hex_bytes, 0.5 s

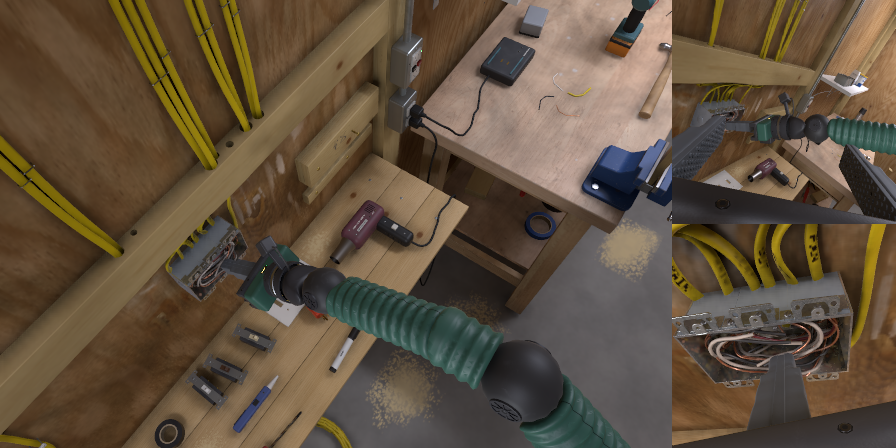R -252 897 396, -74 54 40, 48 0 88, 0. L -230 670 0, 17 14 98, 96 -23 -14, 110. Camera 2088, -5 88 47, 100 6 0

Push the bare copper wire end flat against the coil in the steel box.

7E17EB77F800800800FF2800800800800800800000
